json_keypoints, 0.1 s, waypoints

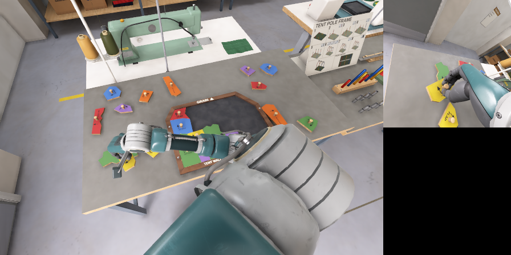R 442 -30 85, 0 1 -100, 89 45 1, 4, tips 15 39 124, 24 59 125, 6 56 125, -10 42 57, -22 42 51. Base. Head -44 59. Camera 101 -50 697, 36 -35 -86, -70 -72 0
{"arm": {"points": [442.2, -32.0, 204.5, 431.6, -35.6, 84.5, 452.7, -25.0, 84.6], "thumb": [15.2, 38.8, 124.1], "index": [23.7, 59.2, 125.5], "middle": [5.5, 55.5, 124.7], "ring": [-9.7, 42.1, 56.6], "little": [-21.9, 41.8, 50.7]}, "base": [0.0, 0.0, 0.000], "head": [-0.773, 1.034]}

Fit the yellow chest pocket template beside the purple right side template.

{"arm": {"points": [427.3, -123.9, 203.7, 416.9, -123.6, 83.7, 436.9, -122.5, 83.6], "thumb": [16.0, 49.3, 120.1], "index": [22.6, 52.5, 123.3], "middle": [5.5, 52.5, 123.5], "ring": [-10.7, 42.9, 55.7], "little": [-21.6, 41.8, 50.5]}, "base": [0.5, -0.9, 0.000], "head": [-0.765, 1.033]}
